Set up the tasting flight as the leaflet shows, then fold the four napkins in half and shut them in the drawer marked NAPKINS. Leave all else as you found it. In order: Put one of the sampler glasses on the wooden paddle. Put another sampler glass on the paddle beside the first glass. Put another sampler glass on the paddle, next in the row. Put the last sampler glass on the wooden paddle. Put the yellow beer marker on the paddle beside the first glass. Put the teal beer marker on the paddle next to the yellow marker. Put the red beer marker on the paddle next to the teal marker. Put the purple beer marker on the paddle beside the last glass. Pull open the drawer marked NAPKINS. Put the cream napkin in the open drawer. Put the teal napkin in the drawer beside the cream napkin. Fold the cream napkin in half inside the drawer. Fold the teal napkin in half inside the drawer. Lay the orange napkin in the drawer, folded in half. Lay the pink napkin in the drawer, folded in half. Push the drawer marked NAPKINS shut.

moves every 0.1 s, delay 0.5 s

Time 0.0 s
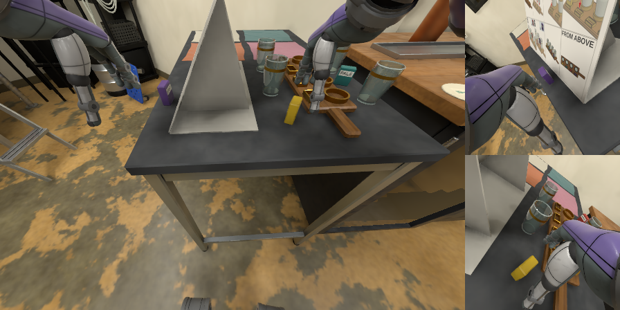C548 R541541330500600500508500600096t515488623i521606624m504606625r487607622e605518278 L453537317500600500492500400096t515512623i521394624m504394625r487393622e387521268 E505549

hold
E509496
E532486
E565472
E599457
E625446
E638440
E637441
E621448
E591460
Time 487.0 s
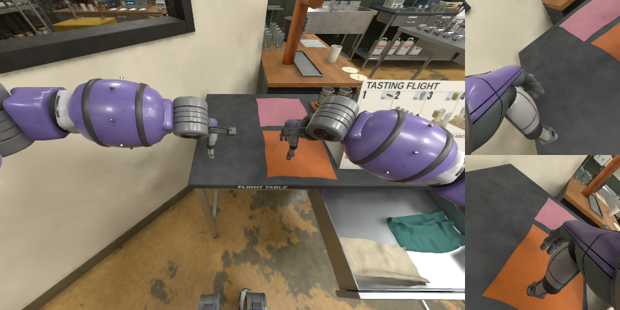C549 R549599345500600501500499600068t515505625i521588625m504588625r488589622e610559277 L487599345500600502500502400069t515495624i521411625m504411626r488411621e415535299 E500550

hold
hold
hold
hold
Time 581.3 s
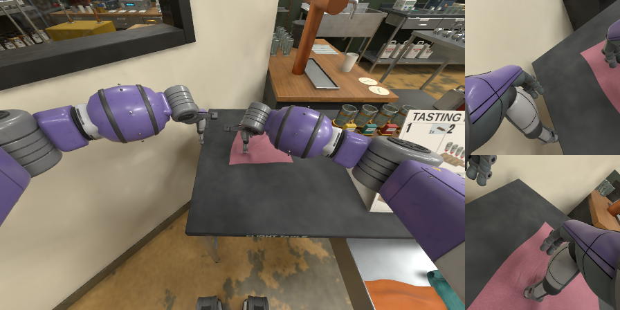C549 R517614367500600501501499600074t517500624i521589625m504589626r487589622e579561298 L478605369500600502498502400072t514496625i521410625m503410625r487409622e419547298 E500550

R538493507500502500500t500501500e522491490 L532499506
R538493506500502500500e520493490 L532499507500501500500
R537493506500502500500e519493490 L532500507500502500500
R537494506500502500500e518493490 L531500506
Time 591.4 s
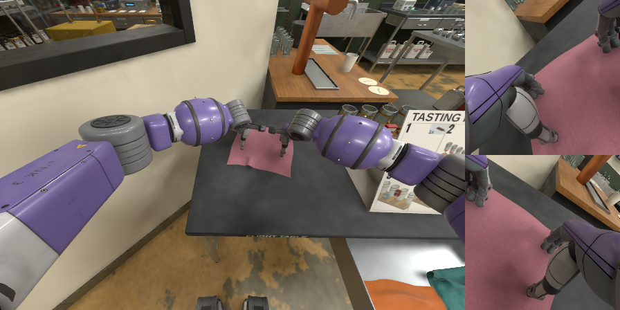C549 R555619365500600501523499597072t515503624i521590625m504590625r487591621e601560285 L516619375500600501477501403072t514496625i521410625m503409625r487409622e452555305 E500550

Rt500506500i500494500m500495500r500494500 Lt500496500i500506500m500505500r500505500
Li500506500
Rt500506500i500494500m500495500r500494500 Li500506500m500505500r500505500
Rt500506500i500495500m500495500r500495500 Lt501495500i500506500m500505500r500505500
Ri500495500m500495500r500495500 Li500505500m500505500r500505500
Rt500506500i500495500m500495500r500495500 Li500505500m500505500r500505500
Rt500506500i500495500m500495500r500495500 Lt500495500i500505500m500505500r500505500
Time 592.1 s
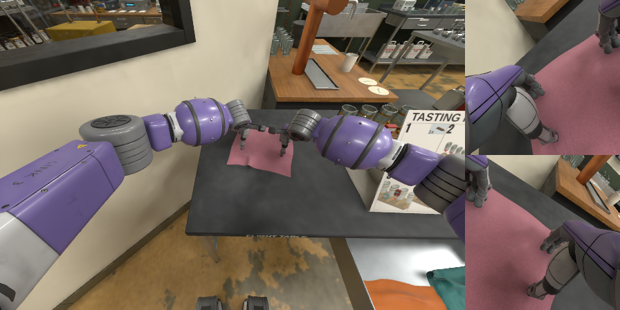C549 R555619365500600501523499597066t515506624i521585625m504588625r487586621e601560285 L516619375500600501477501403067t514496624i521415625m504412625r487413622e452555305 E500550

Ri500495500m500495500r500495500 Lt500495500i500505500m500505500r500505500
Rt500505500i500495500m500495500r500495500 Lt500495500i500505500m500505500r500505500
Rt500505500i500495500m500495500r500495500 Lt500495500i500505500m500505500r500505500
Rt500505500i500495500m500495500r500496500 Lt500494500i500505500m500505500r500505500
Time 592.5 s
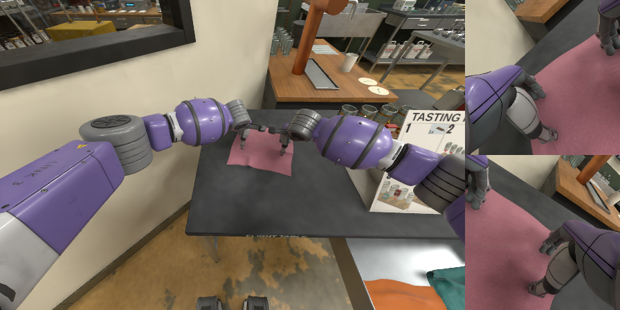C549 R555619365500600501523499597058t515509624i521579625m504585625r487580621e601560285 L516619375500600501477501403060t515494624i521421625m504415625r487419622e452555305 E500550

Rt500505500i500495500m500495500r500496500 Li500504500m500505500r500505500
Rt500505500i500495500m500495500r500496500 Lt500494500i500504500m500505500r500506500
Rt501506500i500495500m500495500r500496500 L500502500t501494500i500504500m500505500r500505500
Ri500495500m500495500r500496500 Lt501494500i500504500m500505500r500506500
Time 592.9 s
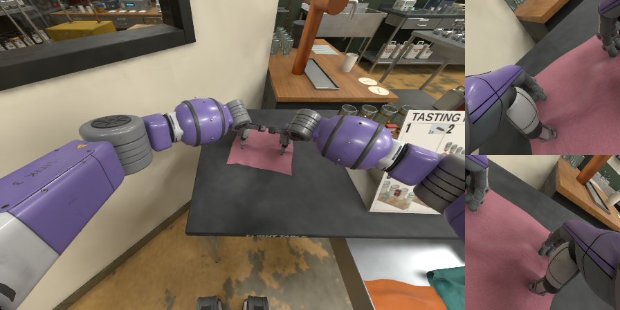C549 R555619365500600501523499597051t515512624i521574625m504582625r487575621e601560285 L516619375500600501477501403054t515491624i521427625m504418625r487424622e452555305 E500550

Rt501506500i500495500m500495500r500496500 Lt501494500i500504500m500506500r500506500
Rt500506500i500495500m500494500r500496500 Lt500494500i500505500r500506500
Rt500506500i500495500m500494500r500496500 Lt500494500i500505500m500506500r500506500
Rt500507500i500495500m500494500r500496500 Lt500493500i500505500m500506500r500506500
